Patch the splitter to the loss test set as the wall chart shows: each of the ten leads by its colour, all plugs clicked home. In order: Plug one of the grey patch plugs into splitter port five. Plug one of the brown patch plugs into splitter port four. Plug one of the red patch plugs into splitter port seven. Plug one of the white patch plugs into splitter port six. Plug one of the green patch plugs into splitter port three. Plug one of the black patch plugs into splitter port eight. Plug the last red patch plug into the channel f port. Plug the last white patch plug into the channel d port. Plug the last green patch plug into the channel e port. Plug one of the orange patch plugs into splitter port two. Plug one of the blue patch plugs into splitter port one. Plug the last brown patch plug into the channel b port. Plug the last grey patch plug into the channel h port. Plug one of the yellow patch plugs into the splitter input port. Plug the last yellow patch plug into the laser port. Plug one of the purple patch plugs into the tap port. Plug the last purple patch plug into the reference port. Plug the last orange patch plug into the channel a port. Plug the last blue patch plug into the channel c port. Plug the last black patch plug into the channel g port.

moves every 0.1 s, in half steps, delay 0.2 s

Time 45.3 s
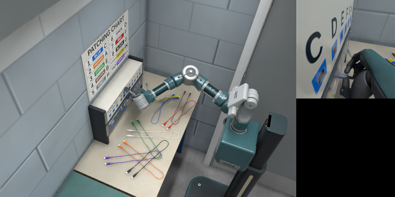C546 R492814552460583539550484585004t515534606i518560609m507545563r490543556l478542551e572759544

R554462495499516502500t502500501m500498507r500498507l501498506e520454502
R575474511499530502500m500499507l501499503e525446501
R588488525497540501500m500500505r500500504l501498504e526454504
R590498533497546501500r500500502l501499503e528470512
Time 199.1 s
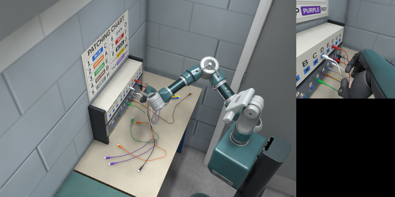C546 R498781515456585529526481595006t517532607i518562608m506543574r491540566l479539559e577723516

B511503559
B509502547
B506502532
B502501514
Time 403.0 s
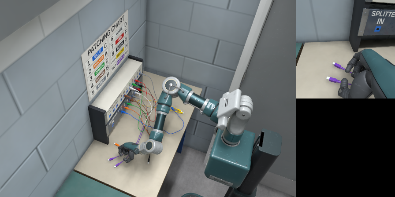C546 R478831449454585473439492578007t517532607i518562608m507544574r490540566l479539559e542751506

hold
hold
R483514485498496492500
R466528475493496484500e492530490
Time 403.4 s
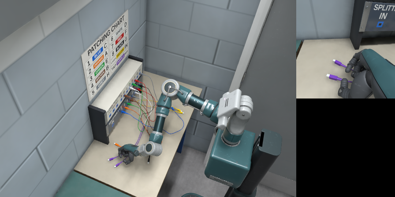C546 R478833450454585473439491579007t517532607i518562608m507544574r490540566l479539559e542751507

R470536477495496485500e490538489
R485534486498498492500e495532492
R495520492e498518496
R499506497e496506500
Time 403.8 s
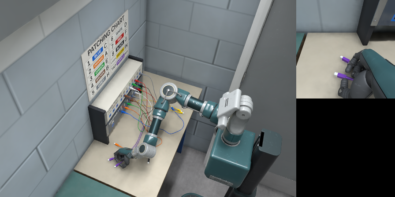C546 R473840446462587469436499577007t517532607i518562608m507544574r490540566l479539559e541756504

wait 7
R499502497
hold
hold
hold
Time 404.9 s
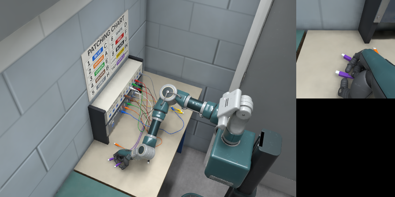C546 R473841445463588469436500577006t517532606i518562608m507544574r490540566l479539559e540758504

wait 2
R502496497
R503492495
R504492493
R506494490
R509498489
R510500487
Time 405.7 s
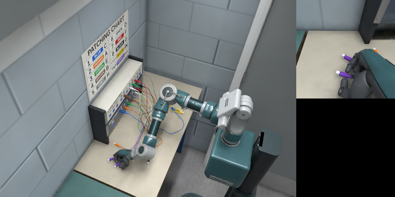C546 R473840445463588469436500577007t517532607i518562608m507544574r490540566l479539559e540758504

R510500487
R507498488
R505500491
hold
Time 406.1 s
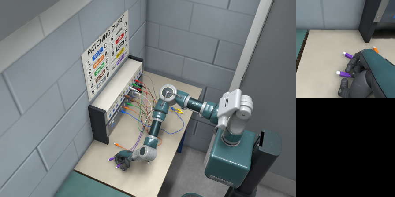C546 R475840443463588469436500577007t517532607i518562608m507544574r490540566l479539559e540758502

hold
hold
R500490500502500501500
R496482502508498502500
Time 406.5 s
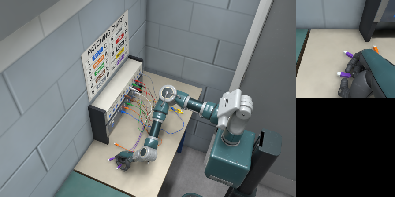C546 R475840442463588469436500577007t517532607i518562608m507544574r490540566l479539559e539758502

R490482508519496504500
R487492511524496507500
R488500509524496507500
R490504505519498507500
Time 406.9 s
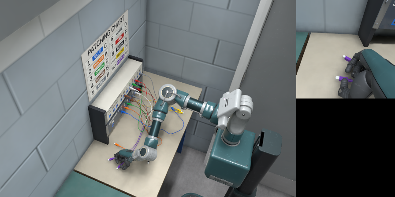C546 R473838444461589478435490575007t517532607i518562608m507544574r490540566l479539559e538755500

R495504504
hold
hold
hold
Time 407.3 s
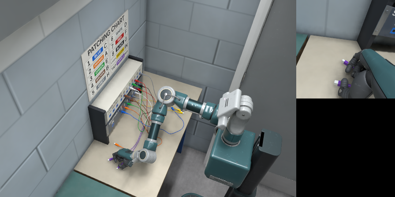C546 R472838446458590485434481573006t518532606i518562608m507544574r490540566l479539559e537755498

R509500494497500498500
R516500489491500495500
R518504490489498496500
R515508490490498497500
hold
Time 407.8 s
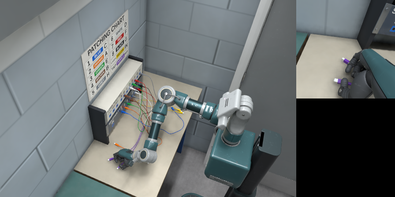C546 R473838445460590482434485574006t518532606i518562608m507544574r490540566l479539559e537755499

hold
R501500498
hold
hold
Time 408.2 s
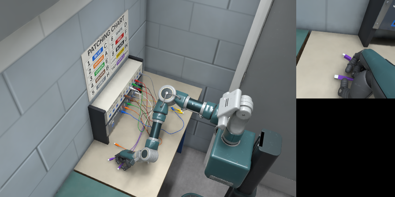C546 R475839444461590478433489574006t517532607i518562608m507544574r490540566l479539559e538756500

R497498501
R496498502
R496500502
R496500502
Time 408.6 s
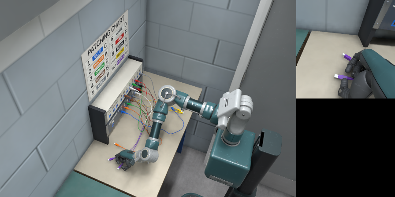C546 R475839444461590478433489574006t517532607i518562608m507544574r490540566l479539559e538756500

R495500501
R495498501
R497498501
R496498502
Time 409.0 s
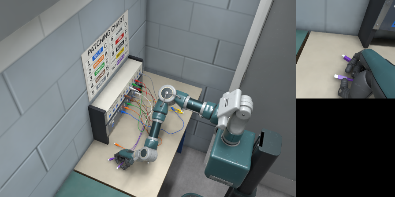C546 R474839445461590478433489574006t517532607i518562608m507544574r490540566l479539559e538756501

R496500502
R496500502
R496500502
R495500501
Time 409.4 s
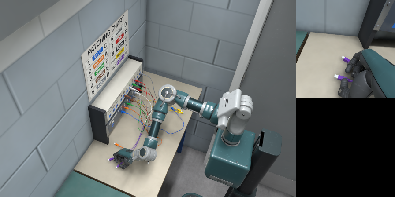C546 R473839446461590478433489574006t517532607i518562608m507544574r490540566l479539559e539756501

R495500501
R497500501
hold
R500498500
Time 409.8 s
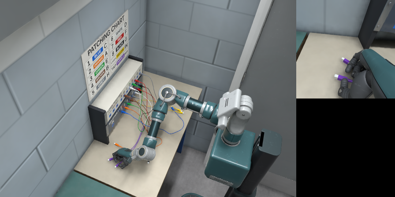C546 R472839447461590478433489574006t517532607i518562608m507544574r490540566l479539559e539756501

hold
hold
hold
R502478497
R508456498498504499500
